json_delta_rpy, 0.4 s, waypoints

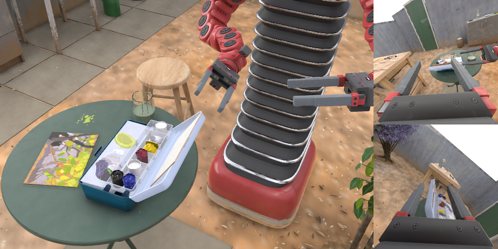R 612 -44 218, 99 15 0, 13 -85 51, 60. L 664 164 345, 38 -91 -13, -91 -35 -23, 80. Camera 1256 246 741, -66 -37 -65, -49 87 0

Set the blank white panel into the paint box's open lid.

{"right": {"position": {"x": -14.3, "y": 7.6, "z": 16.9}, "rotation": {"roll": 0.0, "pitch": -0.1, "yaw": 0.0}}, "left": {"position": {"x": 0.1, "y": 0.4, "z": -0.1}, "rotation": {"roll": 0.1, "pitch": -0.1, "yaw": 0.0}}}
